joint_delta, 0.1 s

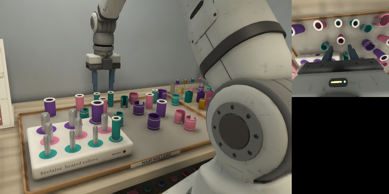R joints 12 40 89 0 51 -1, 645 -122 117, 0 0 -100, -19 -98 0, 48. Torso joints 512. Camera -19 276 376, 69 -63 -35, -66 -75 7

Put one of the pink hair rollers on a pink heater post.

R502527484499485499500
